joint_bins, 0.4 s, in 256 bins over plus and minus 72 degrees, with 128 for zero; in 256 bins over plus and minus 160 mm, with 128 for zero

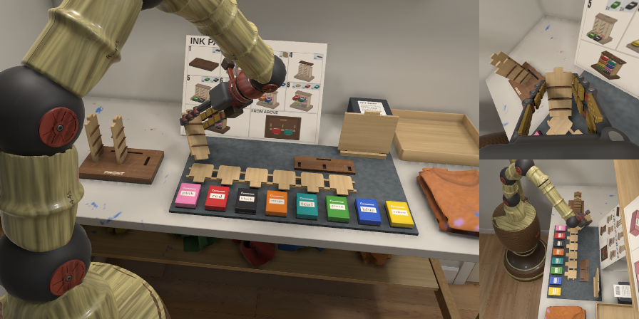R joints 13 12 28 93 54 66 78, 596 82 123, 9 74 -67, 86 -40 -33, 57. Torso joints 70. Base. Camera -203 -417 662, 74 34 -58, 43 -90 3

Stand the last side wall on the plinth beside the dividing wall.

130 136 135 126 142 160 85 91 128 128 128 128
